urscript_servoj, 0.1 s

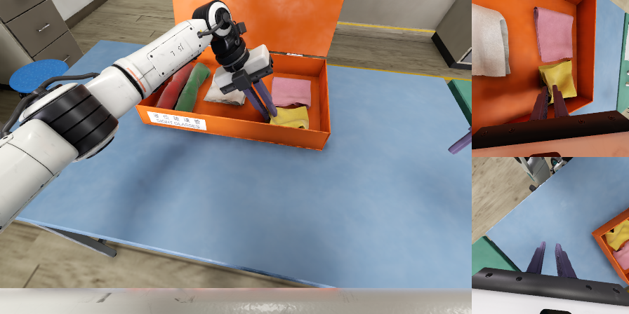R joints 143 77 -122 121 -71 102 -80, 336 -356 197, 0 0 -100, 84 55 0, 26. L joints 73 -1 -62 43 -95 79 31, 580 -91 47, -6 -53 -85, -9 -84 53, 13. Torso joints 304. Base. Head 0 55. Camera 142 0 462, 57 0 -82, 0 -100 0
servoj([2.4935, 1.3523, -2.1288, 2.1197, -1.2319, 1.7766, -1.4023]) # right
rq_move(204) # right
servoj([1.2757, -0.0212, -1.0789, 0.7495, -1.6625, 1.3731, 0.5340]) # left
rq_move(229) # left
set_torso([0.304])
set_base([0.000, 0.000, 0.0000])
set_head([-0.0008, 0.9591])

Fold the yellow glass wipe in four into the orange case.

servoj([1.2924, 0.0033, -1.0711, 0.7791, -1.6515, 1.3992, 0.5478]) # left
set_base([0.000, 0.000, -0.0003])
